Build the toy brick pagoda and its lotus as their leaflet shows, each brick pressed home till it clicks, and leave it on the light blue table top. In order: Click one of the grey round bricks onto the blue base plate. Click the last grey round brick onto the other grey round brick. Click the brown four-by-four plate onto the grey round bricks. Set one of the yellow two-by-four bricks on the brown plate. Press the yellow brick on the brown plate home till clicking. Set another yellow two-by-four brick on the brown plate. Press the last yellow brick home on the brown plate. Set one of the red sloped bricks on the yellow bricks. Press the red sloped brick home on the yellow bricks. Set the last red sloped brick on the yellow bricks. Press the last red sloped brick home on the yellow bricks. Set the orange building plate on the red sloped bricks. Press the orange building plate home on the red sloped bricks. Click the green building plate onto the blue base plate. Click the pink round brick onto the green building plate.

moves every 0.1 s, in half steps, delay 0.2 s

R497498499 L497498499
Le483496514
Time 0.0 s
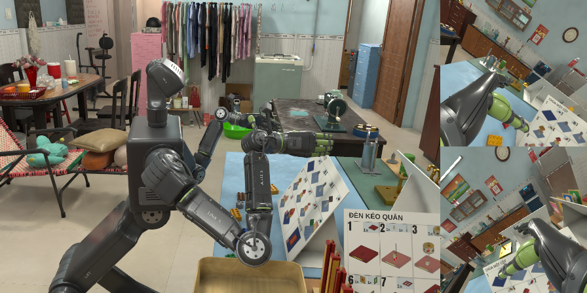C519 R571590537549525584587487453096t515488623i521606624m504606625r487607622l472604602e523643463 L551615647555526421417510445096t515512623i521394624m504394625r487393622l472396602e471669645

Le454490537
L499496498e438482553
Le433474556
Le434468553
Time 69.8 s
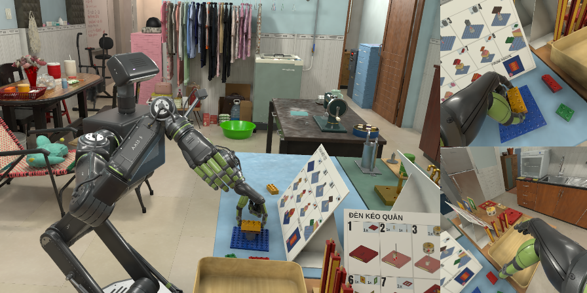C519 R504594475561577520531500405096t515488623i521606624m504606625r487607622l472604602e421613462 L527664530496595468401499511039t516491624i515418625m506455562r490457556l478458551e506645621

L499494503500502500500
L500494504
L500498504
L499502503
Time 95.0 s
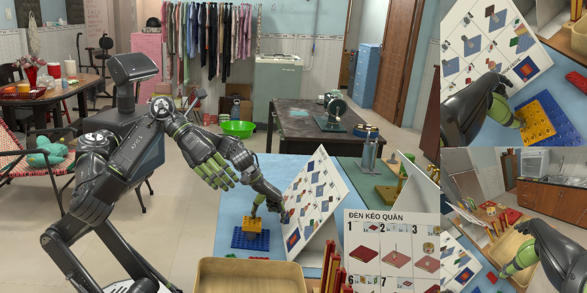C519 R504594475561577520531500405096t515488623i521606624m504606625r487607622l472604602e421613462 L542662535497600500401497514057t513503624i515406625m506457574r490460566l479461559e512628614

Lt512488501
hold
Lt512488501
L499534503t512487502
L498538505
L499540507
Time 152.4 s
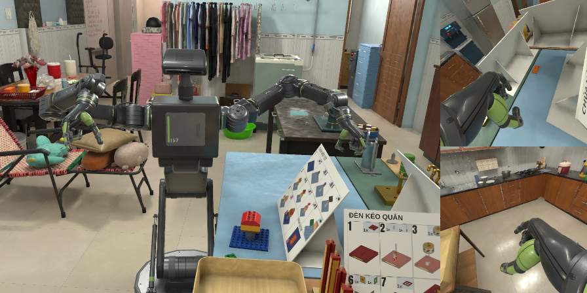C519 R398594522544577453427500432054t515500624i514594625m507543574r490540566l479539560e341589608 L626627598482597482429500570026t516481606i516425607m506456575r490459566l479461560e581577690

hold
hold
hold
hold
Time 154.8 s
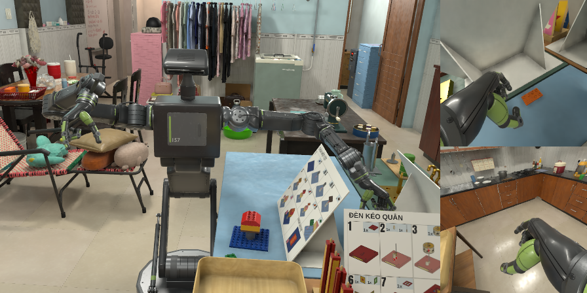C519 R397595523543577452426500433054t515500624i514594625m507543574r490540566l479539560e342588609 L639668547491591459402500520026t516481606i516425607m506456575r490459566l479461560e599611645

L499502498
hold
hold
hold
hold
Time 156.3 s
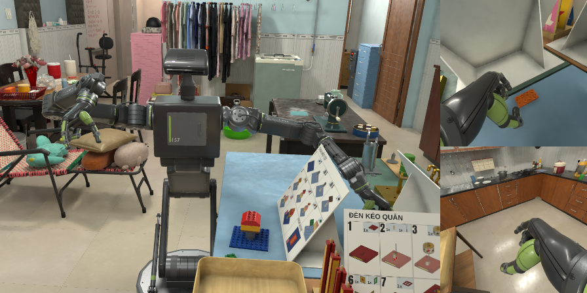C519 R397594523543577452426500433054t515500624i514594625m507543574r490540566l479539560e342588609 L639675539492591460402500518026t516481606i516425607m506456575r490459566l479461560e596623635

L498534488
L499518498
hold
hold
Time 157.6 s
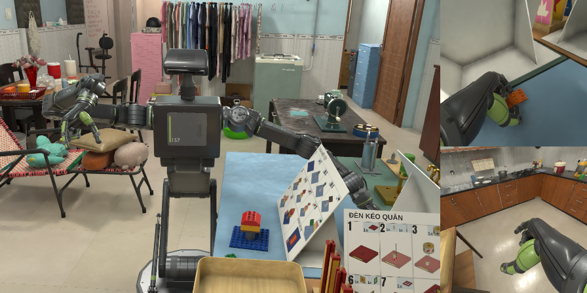C519 R397595522543577452426500433054t515500624i514594625m507543574r490540566l479539560e342588609 L640683533493592462402500518017t517477606i518432607m506456575r490459566l479461560e593629629

L498496501t500498499i500502499m500500499l500500499
Lt501493498i502507497m500500497r500500497l500500498
Lt501487495i502512494l501500497
Lt501486494i502514493m500500497r500500497
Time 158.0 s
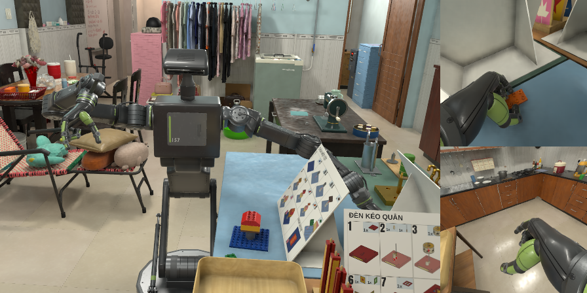C519 R397595523543577452426500433054t515500624i514594625m507543574r490540566l479539560e342588609 L639682533493592462402500518016t517476607i517434608m506456574r490459566l479461559e593629629

Lt501487495i502513494m500500497r500500497l501499497
Lt501491497i502510497m500500497r500500497
Lt500493497i501508497m500500497r500500497l500500498
Lm500500497r500500497l500500498
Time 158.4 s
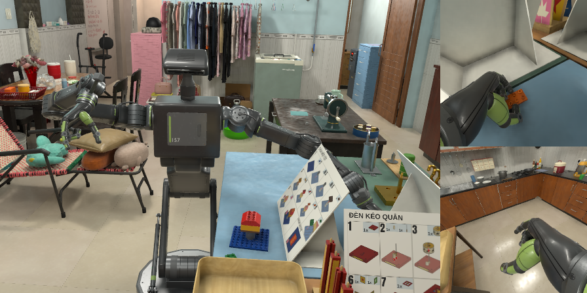C519 R397595523543577452426500433054t515500624i514594625m507543574r490540566l479539560e342588609 L640682533493592462402500518016t517475607i517433608m506456570r490460562l479460556e593629629

Lm500500497l500500498
Lm500500497r500499497l500499498
hold
Lm500500497l500499498
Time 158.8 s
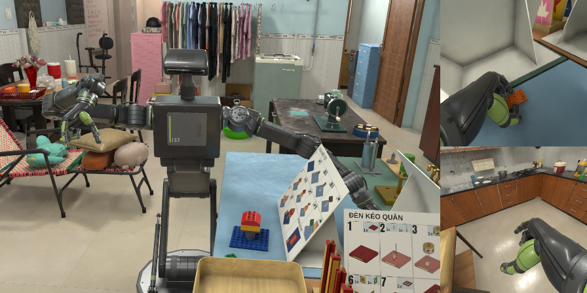C519 R397595523543577452426500433054t515500624i514594625m507543574r490540566l479539560e342588609 L639682533493592462402500518016t517475607i517433608m506456565r490459558l479460553e593629629

hold
Lm500499498r500499499
hold
hold
Lr499499499l500499499
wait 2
L498494501
L498490501
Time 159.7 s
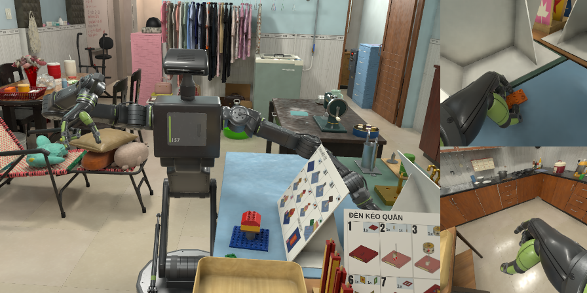C519 R397595523543577452426500433054t515500624i514594625m507543574r490540566l479539560e342588609 L639682533493592462402500518016t517475607i517433608m506455562r490457556l478458551e593629629

L499484503
L499480503
L498478505
L499478507
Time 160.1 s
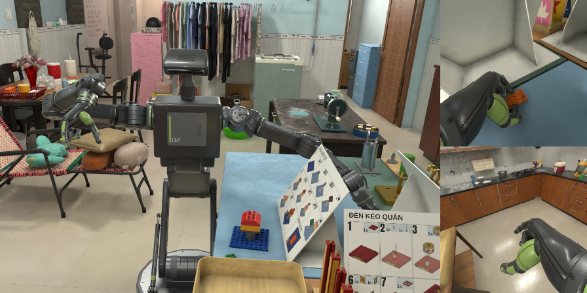C519 R397595522543577452426500433054t515500624i514594625m507543574r490540566l479539560e342588609 L639680533493592462402500518016t517475607i517433608m506455562r490457556l478458550e594628629

L499480510
L500482512
hold
hold
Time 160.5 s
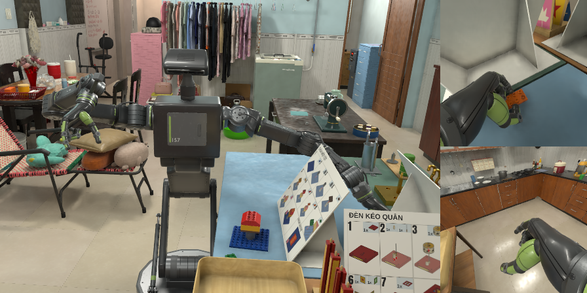C519 R397595522543577452426500433054t515500624i514594625m507543574r490540566l479539560e342588609 L640677535493592462402500518016t517475607i517433608m506455562r490457556l478458550e595626631

hold
L497486520
L498474542
L499464560502504499500
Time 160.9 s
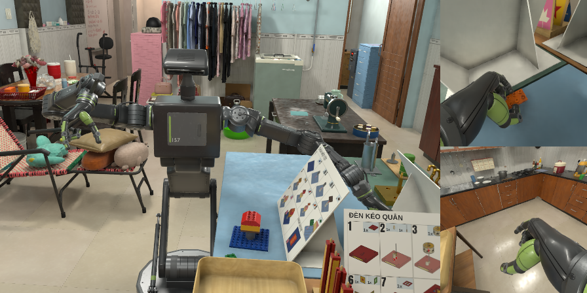C519 R397595522543577452426500433054t515500624i514594625m507543574r490540566l479539560e342588609 L640676536493592462402500518016t517475607i517433608m506455562r490457556l478458550e595625633

L498458565504506500500
L496454566509510500500
L493452566512512498500t500491496i502510496
L491448565514514497500t500489495i502511495
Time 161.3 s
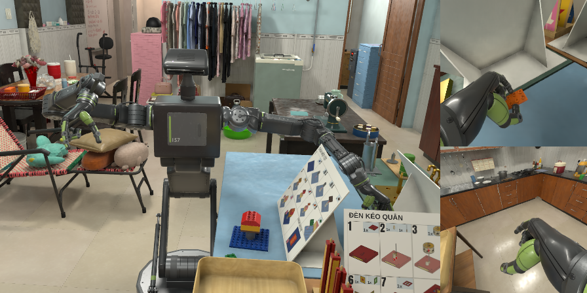C519 R397594523543577452426500433054t515500624i514594625m507543574r490540566l479539560e342588609 L640668550492593465402500522016t517475607i517433608m506455562r490457556l478458550e599610646

L487444562514514497500t501488495i503513494e493422545
L485440559514514497500t501487494i502514493e488428544
L481440556514514497500t501485493i502515492
L479438553514514497500
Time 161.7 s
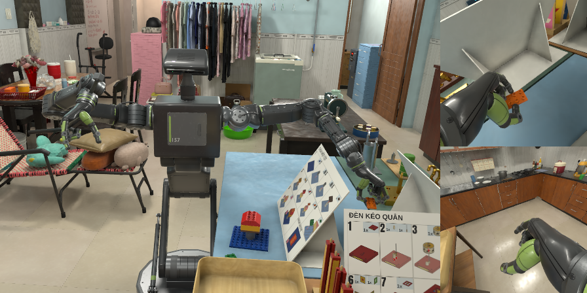C519 R397594523543577452426500433054t515500624i514594625m507543574r490540566l479539560e341588609 L637657563492597475405501531016t517475607i518433608m506455562r490457556l478458550e598592656

L477434549513512495500
L475434546513512495500
L473434542513514495500
L473432538513514495500
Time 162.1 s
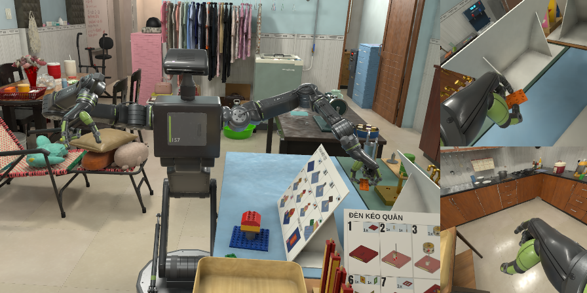C519 R397594523543577452426500433054t515500624i514594625m507543574r490540566l479539560e342588609 L633644575494599486408501540016t517475607i517433608m506455562r490457556l478458550e593579664

L474434535513512495500
L475442533511510496500
L478454526510510497500
L487472514t501487494i503514493
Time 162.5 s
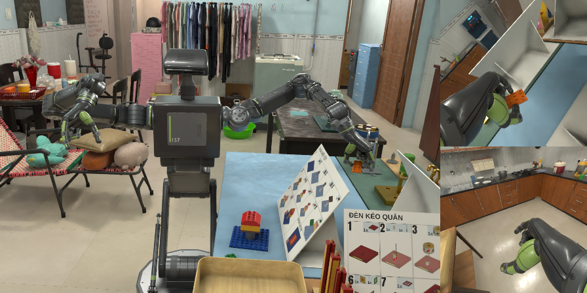C519 R397594523543577452426500433054t515500624i514594625m507543574r490540566l479539560e342588609 L628630583497600495413500549016t517475607i517433608m506455562r490457556l478458550e587571671

Lt500492496i502510496
L500498500t500493497i501508497r500499500
hold
hold
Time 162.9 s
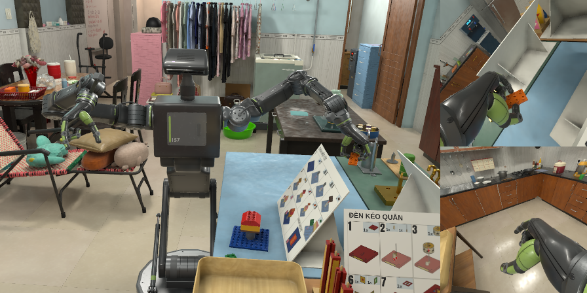C519 R397594523543577452426500433054t515500624i514594625m507543574r490540566l479539560e342588609 L626627585498600497414500551016t517475607i517433609m506455562r490457556l478458550e586569673

hold
L497498499
L499498498
hold
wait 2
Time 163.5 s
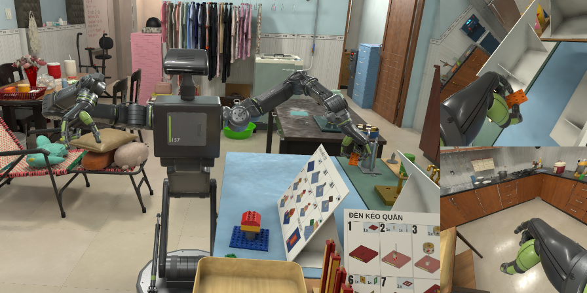C519 R397594523543577452426500433054t515500624i514594625m507543574r490540566l479539560e342588609 L626627585498600497414500551016t517475607i517433609m506455562r490457556l478458550e586569672

B500499503
B500495511
B499488523
B499482536
B499477547
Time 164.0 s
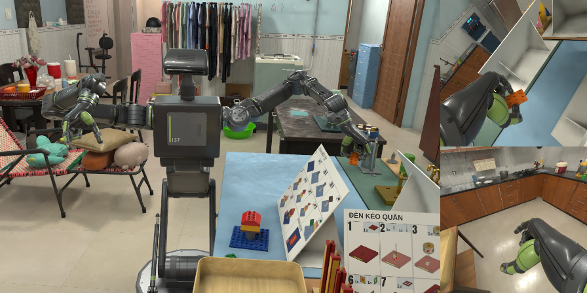C519 R400594520544577454428500431054t515500624i514594625m507543574r490540566l479539560e341589605 L627628590498600497412499548016t517475607i517433609m506455562r490457556l478458550e583569677

L494494501499500498500 B498472557
B498468565
B499466571
B499463575
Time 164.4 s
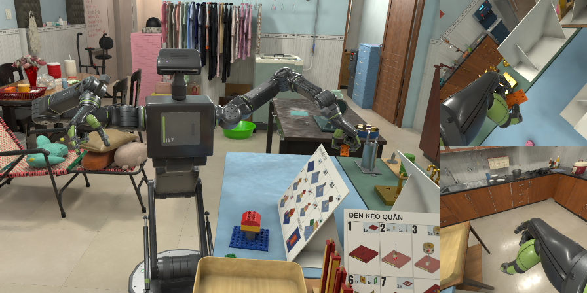C519 R410594512552577462440500420054t515500624i514594625m507543574r490540566l479539560e339589586 L623627617499600497406500533016t517475607i517433609m506455562r490457556l478458550e567569696

B499462578
B499463577
B499464575
B499465571
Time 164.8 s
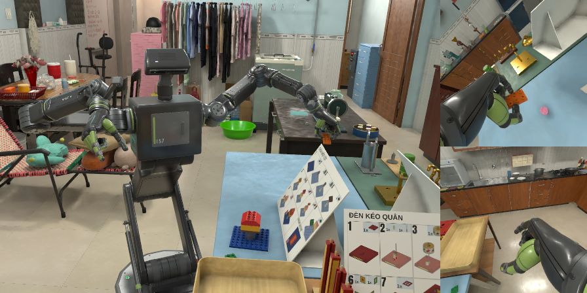C519 R429594502559577474460500408054t515500624i514594625m507543574r490540566l479539560e343588558 L612627654500600496401500511016t517475607i517433609m506455562r490457556l478458550e539569717

B499468564
B499472556
B499478546
B499483536
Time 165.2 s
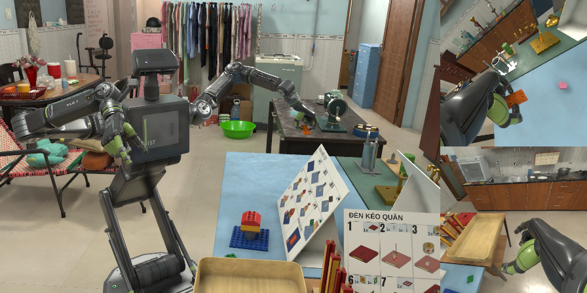C519 R445594497563577486478500402054t515500624i514594625m507543574r490540566l479539560e351588536 L596627682501600496400500491016t517475607i517433609m506455562r490457556l478458550e512569730

B499489524
B500495511
hold
hold
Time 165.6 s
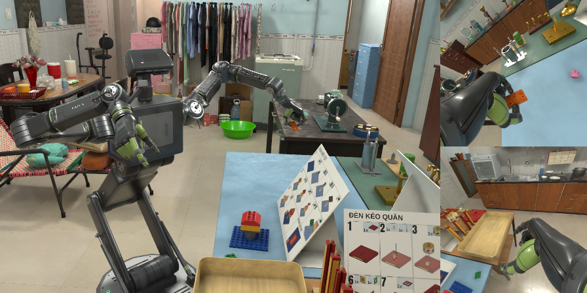C519 R453595496564576491486500401054t515500624i514594625m507543574r490540566l479539560e355588527 L588627692501600497401500483016t517475607i517433609m506455562r490457556l478458550e501569733

hold
hold
hold
L509524504497504499500
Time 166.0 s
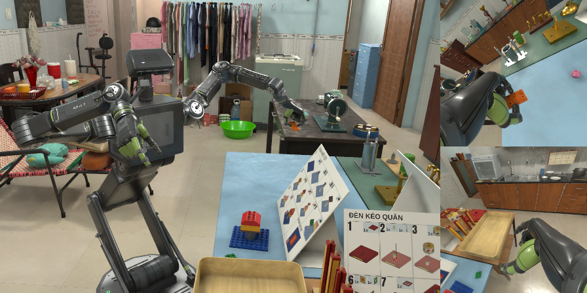C519 R453594497564577491486500401054t515500624i514594625m507543574r490540566l479539560e355588527 L589627692501600497401500483016t517475607i517433609m506455562r490457556l478458550e502569733

L521552504492510498500
L512562480487514498500
L494556448487516498500
L473540423487516498500
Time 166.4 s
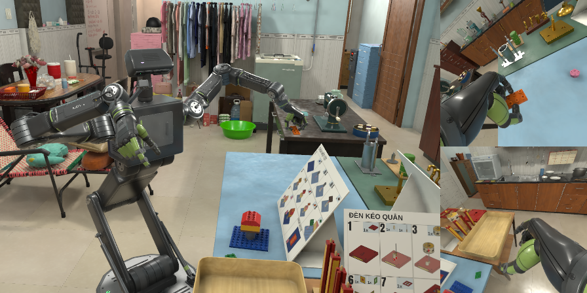C519 R453594497564577491486500401054t515500624i514594625m507543574r490540566l479539560e355588527 L592636691501600491401500490016t517475607i517433609m506455562r490457556l478458550e504574735

L460520412487516498500
L454508406486516499500
L454506406486516499500
L454508406486518499500
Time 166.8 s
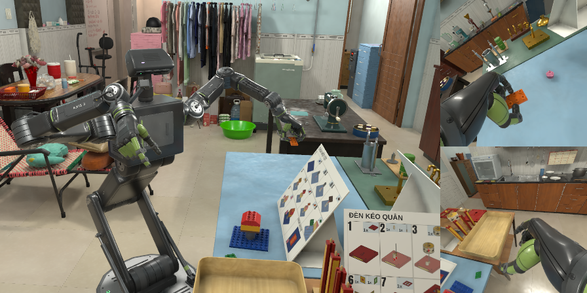C519 R453595497564577491486500401054t515500624i514594625m507543574r490540566l479539560e355588527 L585642672500598482400501502016t517475607i517433609m506455562r490457556l478458550e506577735

L454508409487518501500
L455508408485516502500
L455506408485516502500
L455506408485516502500
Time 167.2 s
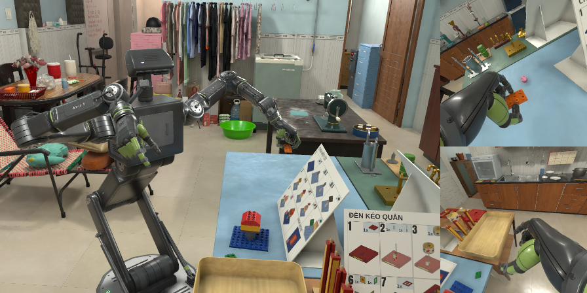C519 R453594497564577491486500401054t515500624i514594625m507543574r490540566l479539560e355588527 L575644652498596472401502514016t517475607i517433609m506455562r490457556l478458550e511583733

L455508408486516503500
L455508408489512501500
L454508406494508501500i502509496
L454508406496504500500
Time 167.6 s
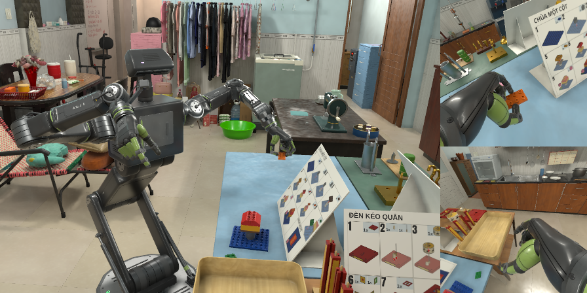C519 R453594497564577491486500401054t515500624i514594625m507543574r490540566l479539560e355588527 L565646632493593463403502525016t517475607i517433609m506455562r490457556l478458550e521594729

L455506408
L455506408
L454506406e547602387
L453508405
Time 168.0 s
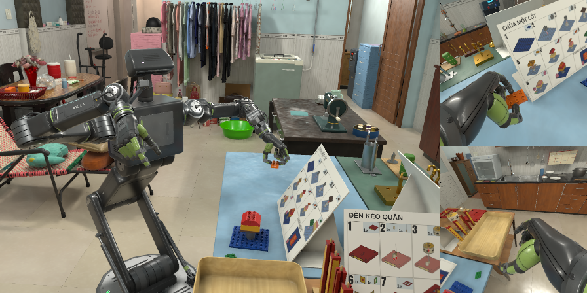C519 R453595497564577491486500401054t515500624i514594625m507543574r490540566l479539560e355588527 L556647612492592461404502526016t517475607i518433609m506455562r490457556l478458550e534618713

L454506406
L453508407
L453508407
L454506409500500500500
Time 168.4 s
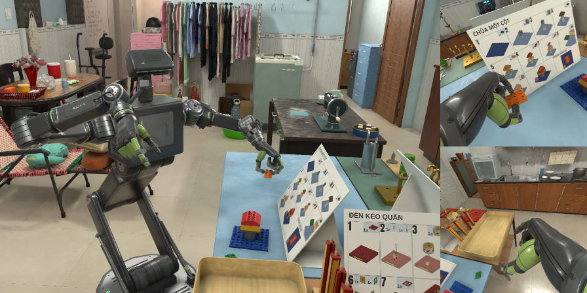C519 R453595496564577491486500401054t515500624i514594625m507543574r490540566l479539560e355589527 L546649591492592462404502526016t517475607i518433609m506455562r490457556l478458550e540633687

L454506409
L453506407e487510390
L453506407
L457504407i501509495
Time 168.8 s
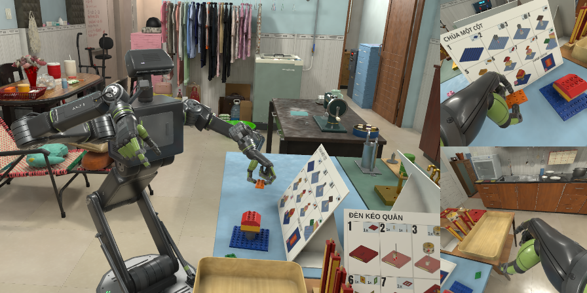C519 R453595496564577491486500401054t515500624i514594625m507543574r490540566l479539560e355589527 L536651571492592462404502527016t517475607i518433609m506455562r490457556l478458550e538639663

L462504407
L470498409
L481494412t500492497i502511495
L493490422t500490496i502512494e473478432
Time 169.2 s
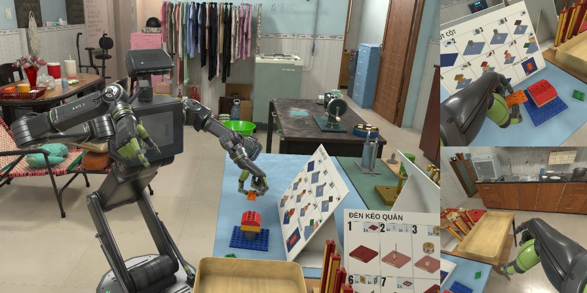C519 R453595496564577491486500401054t515500624i514594625m507543574r490540566l479539560e355588527 L528652550492592462404502527016t517475607i517433608m506455562r490457556l478458550e532639642

L502490435t500489495i502513493e480476447
L509500454t501487494i503514493e483488466
L508514473t500486494i503516492e487498482
hold
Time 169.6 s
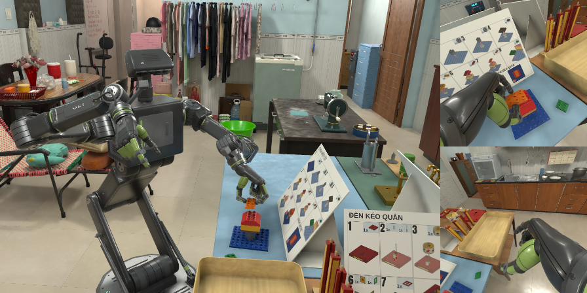C519 R453595496564577491486500401054t515500624i514594625m507543574r490540566l479539560e355588527 L527651535492592462404502527016t517475607i517433608m506455562r490457556l478458550e527635630

L503502501t500490495i502512494
Lt500494497i502508496
L499498503
L499498503
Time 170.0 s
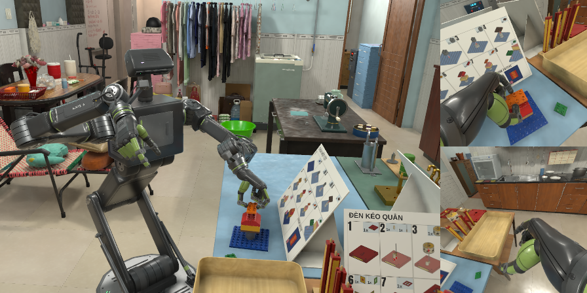C519 R453595496564577491486500401054t515500624i514594625m507543574r490540566l479539560e355588527 L528653533492592462404503527016t517475607i518433608m506455562r490457556l478458550e526635629

hold
L500498504
L501498506
hold
hold
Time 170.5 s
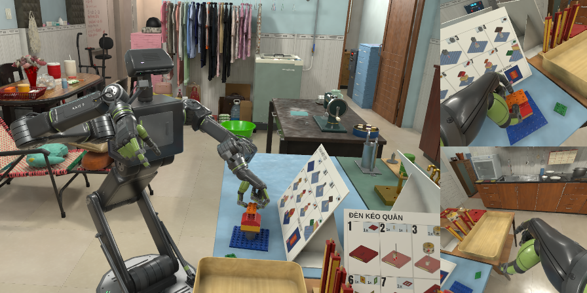C519 R453595496564577491486500401054t515500624i514594625m507543574r490540566l479539560e355588527 L528653533492592462404503527016t517475607i518433608m506455562r490457556l478458550e526635629

hold
L498514501501494502500
L498526501502490503500
L498520501502492503500
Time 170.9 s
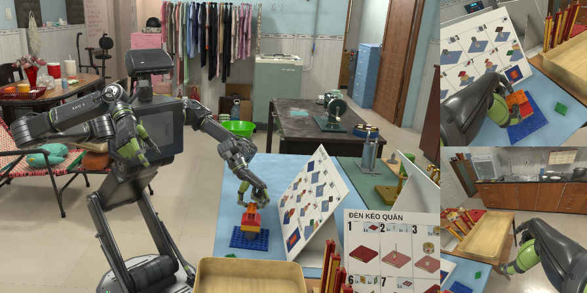C519 R453595496564577491486500401054t515500624i514594625m507543574r490540566l479539560e355588527 L528654534492592462403502525016t517475607i518433608m506455562r490457556l478458550e526636629

L499506503
hold
hold
L501500502497500499500
L501502502
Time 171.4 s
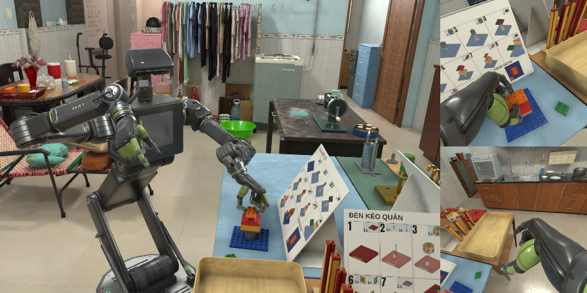C519 R453595496564577491486500401054t515500624i514594625m507543574r490540566l479539560e355588527 L527657533492592462402500521016t517475607i518433608m506455562r490457556l478458550e525637629

L501504502
L501504502
L500506504
L498504505
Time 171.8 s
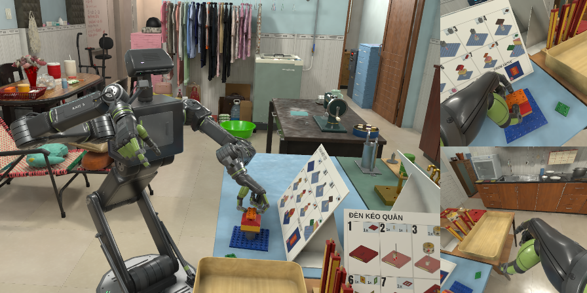C519 R453595496564577491486500401054t515500624i514594625m507543574r490540566l479539560e355588527 L528658533492592461402501521016t517475607i518433608m506455562r490457556l478458550e525638629

L498502505
Lt501492496i501509496
Lt501491496i501511496
Lt501489495i501512495
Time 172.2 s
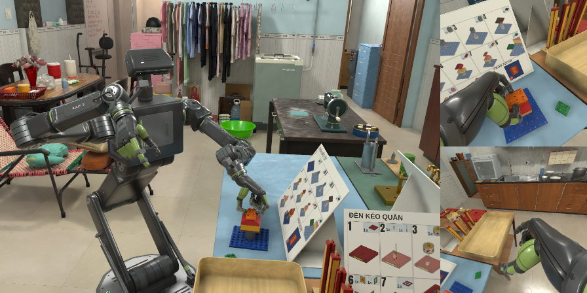C519 R453595496564577491486500401054t515500624i514594625m507543574r490540566l479539560e355588527 L527659534493592461402501521016t517475607i518433608m506455562r490457556l478458550e525638629

L501502502t501487495i502514494
L503502501500502500500t501486494i502516493
L504500500500504500500
L504500503
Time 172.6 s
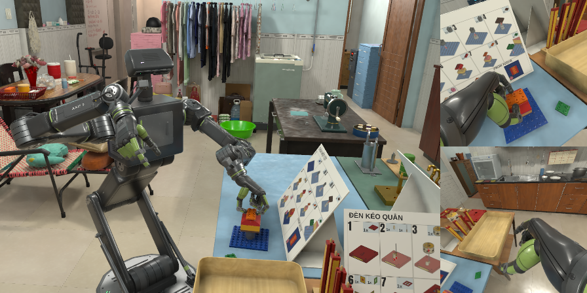C519 R453595496564577491486500401054t515500624i514594625m507543574r490540566l479539560e355588527 L527659533492592461402501522016t517475607i517433608m506455562r490457556l478458550e525638629

L501500506
hold
L496500505
L497500502
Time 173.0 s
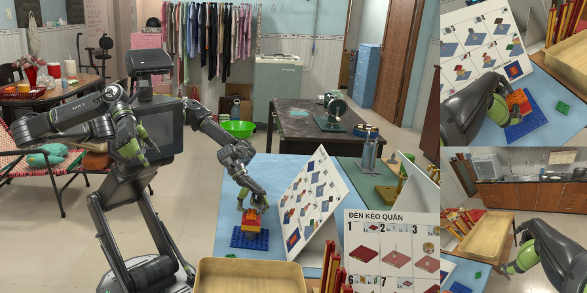C519 R453595496564577491486501401054t515500624i514594625m507543574r490540566l479539560e355588527 L528659534492592461403501523016t517475607i517433608m506455562r490457556l478458550e525638630

L497500499
L501500497
L504500500
L505500504
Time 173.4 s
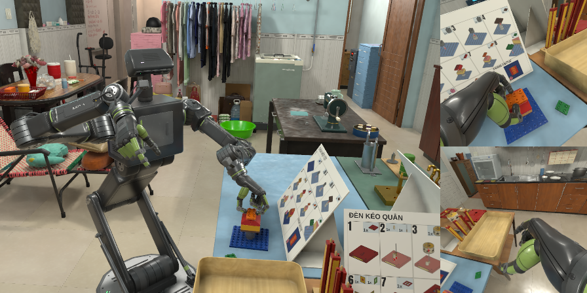C519 R453595496564577491486500401054t515500624i514594625m507543574r490540566l479539560e355588527 L527659533492592462403501523016t517475607i517433608m506455562r490457556l478458550e525638630

L502502508
L498504505
L497506504
hold
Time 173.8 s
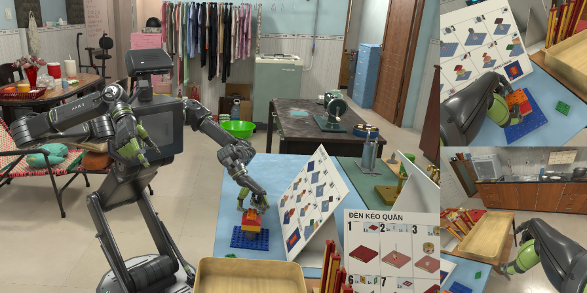C519 R453595496564577491486501401054t515500624i514594625m507543574r490540566l479539560e355588527 L528659534492592461403501523016t518475607i517433608m506455562r490457556l478458550e525638630

hold
L498502501t500489496i502512495
L498498501t500496499i501504499
Lt500501500i500499500
L498496501t500504500i500497500
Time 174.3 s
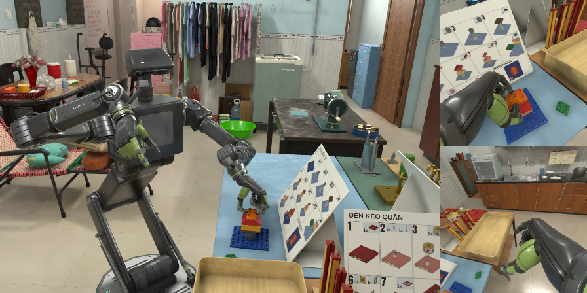C519 R453595496564577491486500401054t515500624i514594625m507543574r490540566l479539560e355588527 L528659534492592462403501523016t517475607i517433609m506455562r490457556l478458550e525638630

L498490501t499506501i499494500
L501480502t498512505i497482506m500501505r500502503l500502503
L502476503t499515513i498477516m500501506r500501503l501503504
L502476503t500519515i499480515m500500506r500502506l500501504
